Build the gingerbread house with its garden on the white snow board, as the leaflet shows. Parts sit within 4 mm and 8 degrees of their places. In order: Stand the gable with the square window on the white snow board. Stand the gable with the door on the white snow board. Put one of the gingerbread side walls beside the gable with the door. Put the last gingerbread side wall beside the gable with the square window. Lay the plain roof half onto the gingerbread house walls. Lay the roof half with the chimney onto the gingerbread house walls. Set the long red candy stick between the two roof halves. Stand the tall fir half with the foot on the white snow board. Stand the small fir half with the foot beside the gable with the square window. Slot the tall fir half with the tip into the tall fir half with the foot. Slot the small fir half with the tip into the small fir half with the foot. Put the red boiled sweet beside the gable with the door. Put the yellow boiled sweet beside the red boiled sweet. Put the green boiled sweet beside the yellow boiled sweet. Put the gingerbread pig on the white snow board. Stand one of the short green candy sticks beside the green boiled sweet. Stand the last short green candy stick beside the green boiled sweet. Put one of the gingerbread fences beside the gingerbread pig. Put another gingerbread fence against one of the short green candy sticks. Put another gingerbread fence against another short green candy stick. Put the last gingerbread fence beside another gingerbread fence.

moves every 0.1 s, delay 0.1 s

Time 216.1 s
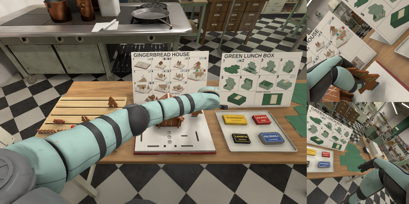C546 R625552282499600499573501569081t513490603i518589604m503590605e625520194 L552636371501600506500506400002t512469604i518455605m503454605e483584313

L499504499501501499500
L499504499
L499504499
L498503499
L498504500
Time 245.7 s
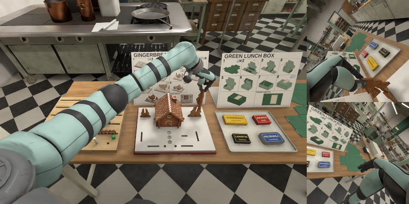C546 R625552282499600499573501569081t513490603i518589604m503590605e625520194 L552602367507600507400507495000t513469605i514455606m505462554e468574324

L499500499501501499500
L499503499502501498500
L498504500502501498500
L498504500501501499500
L498504499
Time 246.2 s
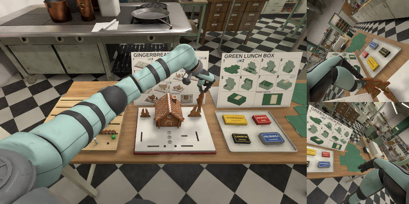C546 R625552282499600499573501569081t513490603i518589604m503590605e625520194 L552604368509599509400509497000t513469605i514455606m505462554e467576324

L499504499
L499504500
L498504500
L498504499
L498504499
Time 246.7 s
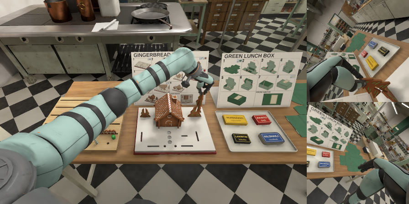C546 R625552282499600499573501569081t513490603i518589604m503590605e625520194 L552607368509599509400509497000t513469605i514455606m505462554e467578323

L498504500
L498504500
L499504500
L499503500
L498503499
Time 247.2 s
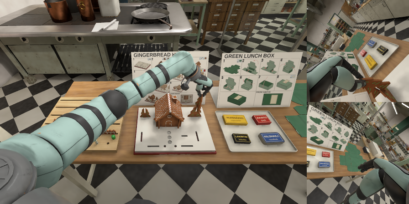C546 R625552282499600499573501569081t513490603i518589604m503590605e625520194 L552610368509599509400509497000t513469605i514455606m505462554e467579323

L498504499
L499504500
L499504500
L499504499
L498504499
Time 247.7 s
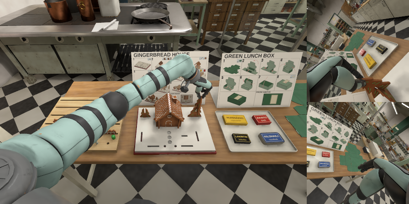C546 R625552282499600499573501569081t513490603i518589604m503590605e625520194 L552614368509599509400509497000t513469605i514455606m505462554e468580322

L498503500
L498503500
L499504499
L499504499
L498504500
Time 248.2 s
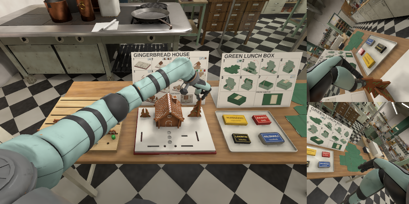C546 R625552282499600499573501569081t513490603i518589604m503590605e625520194 L553617368509599509400509497000t513469605i514455606m505462554e468581321

L498504500
L498504500
L499503500
L499503500
L498503501499500500500
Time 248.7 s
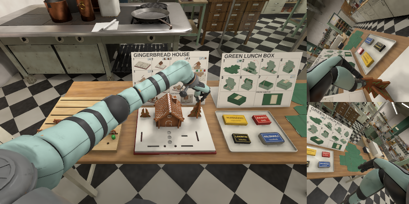C546 R625552282499600499573501569081t513490603i518589604m503590605e625520194 L552620369509599509400509497000t513469605i514455606m505462554e469582321

L498504501498500500500t500491497i501505498
L499504501
L499503501499500500500
L498503501499500500500
L498503501499500500500
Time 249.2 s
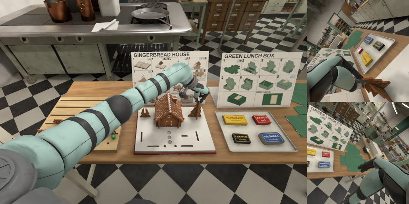C546 R625552282499600499573501569081t513490603i518589604m503590605e625520194 L552622370509599507400509497000t513469605i514455606m505462554e471582320

L498504501498500499500
L499504501
L499503501499500500500
L498503501
L498504501499500500500
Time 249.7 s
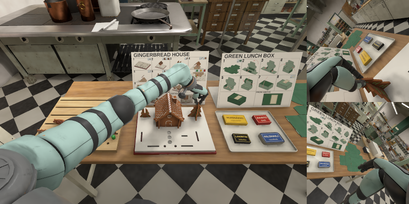C546 R625552282499600499573501569081t513490603i518589604m503590605e625520194 L552626371509600504400509497000t513469605i514455606m505462554e473581320

L499503500498500500500
hold
hold
hold
Lt501494498i501503499
Lt500499500i500501500
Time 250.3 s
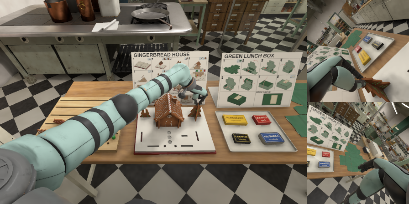C546 R625552282499600499573501569081t513490603i518589604m503590605e625520194 L552627371509600502400509497000t513469605i514455606m505462554e475580320

Lt500501500i500499500
Lt500501500i499498501
Lt500501500i499497501
Lt500502500i499496501
Lt500506500i499491500m500500502
